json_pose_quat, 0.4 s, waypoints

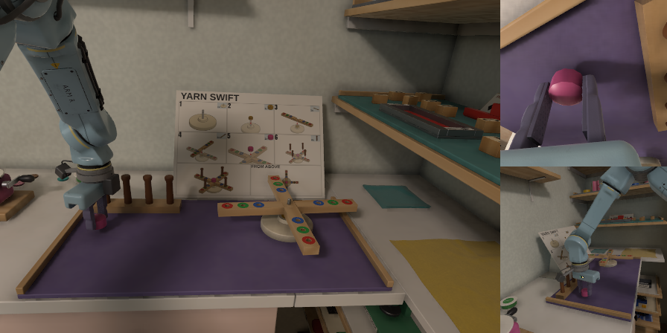R 552 -42 43, 0 0 -100, 97 -22 0, 33. Camera -78 -294 418, 92 -9 -38, -8 -100 5
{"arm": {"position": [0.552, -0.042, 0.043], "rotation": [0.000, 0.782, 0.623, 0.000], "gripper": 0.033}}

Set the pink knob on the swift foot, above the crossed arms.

{"arm": {"position": [0.555, -0.167, 0.087], "rotation": [0.001, 0.624, 0.782, -0.001], "gripper": 0.021}}
